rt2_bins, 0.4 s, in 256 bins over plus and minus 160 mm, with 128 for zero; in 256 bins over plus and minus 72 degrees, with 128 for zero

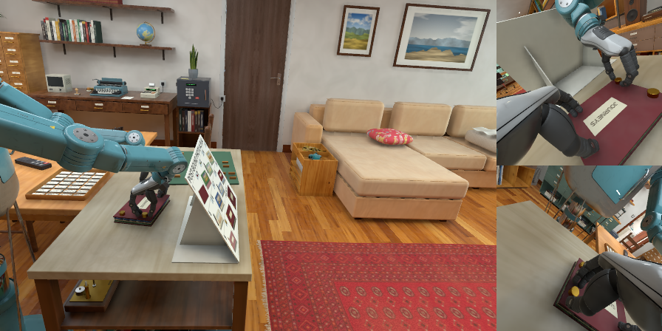R 491 -149 844, 0 1 -100, -76 65 1, 26, tips 15 26 124, 24 67 125, 7 67 125. L 552 -7 842, -21 -27 -94, -66 75 -6, 59, tips 18 -10 124, 21 -83 125, 5 -84 125. Base. Camera 293 -1109 1388, 49 79 -36, 86 -51 6

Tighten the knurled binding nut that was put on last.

0 128 128 128 128 128 128 204 128 131 128 128 125 128 128 125 128 128 128 128 128 128 128 99 128 128 128 128 128 128 128 128 128 128 128 128
